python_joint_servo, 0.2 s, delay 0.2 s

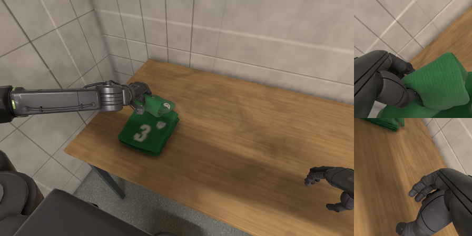R joints 70 92 -81 141 74 -46 12, 364 -242 1002, -1 0 -100, 75 66 0, 44, tips 12 11 104, 18 68 105, 3 68 105, -11 68 102, -23 70 92. L joints 73 79 -95 122 18 -45 78, 518 316 971, 32 1 -95, -95 -1 -32, 0, tips 9 -38 102, 24 -45 105, 3 -50 106, -11 -44 103, -23 -44 92. Torso joints 764. Base. Head 22 50. Camera 124 29 1430, 59 24 -77, 37 -93 0
right.servo_j([1.214, 1.598, -1.411, 2.460, 1.299, -0.807, 0.210])
right.gripper.move(0.044)
right.move_thumb(0.012, 0.011, 0.104)
right.move_index(0.018, 0.068, 0.105)
right.move_middle(0.003, 0.068, 0.105)
right.move_ring(-0.011, 0.068, 0.102)
right.move_little(-0.023, 0.070, 0.092)
left.servo_j([1.281, 1.373, -1.658, 2.130, 0.322, -0.789, 1.358])
left.gripper.move(0.000)
left.move_thumb(0.009, -0.038, 0.102)
left.move_index(0.024, -0.045, 0.105)
left.move_middle(0.003, -0.050, 0.106)
left.move_ring(-0.011, -0.044, 0.103)
left.move_little(-0.023, -0.044, 0.092)
torso.move(0.764)
base.move(0.000, 0.000, 0.000)
head.move(0.383, 0.874)

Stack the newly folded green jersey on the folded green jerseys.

right.gripper.move(0.045)
right.move_middle(0.003, 0.067, 0.105)
right.move_ring(-0.011, 0.067, 0.102)
left.servo_j([1.177, 1.420, -1.677, 2.195, 0.079, -0.783, 1.528])
left.move_thumb(0.017, -0.063, 0.088)
left.move_index(0.017, -0.032, 0.098)
left.move_middle(0.004, -0.039, 0.101)
left.move_ring(-0.010, -0.042, 0.103)
